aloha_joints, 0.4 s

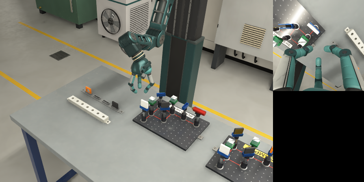R joints -7 18 97 45 -111 100, 462 126 1005, 6 4 -100, 25 -97 -2, 37, tips 0 -27 152, 23 13 152, -23 14 152. Torso joints 832. Base. Camera 1305 788 1768, -63 -51 -59, -64 77 2
[-0.125, 0.316, 1.698, 0.787, -1.936, 1.739, 0.25, 0.000, -0.027, 0.152, 0.023, 0.013, 0.152, -0.023, 0.014, 0.152, 0.832, 0.000, 0.000, 0.000]

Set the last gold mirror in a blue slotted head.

[0.028, 0.421, 1.376, 0.702, -1.943, 1.354, 0.25, 0.000, -0.027, 0.152, 0.023, 0.013, 0.152, -0.024, 0.013, 0.152, 0.832, 0.000, 0.000, 0.000]
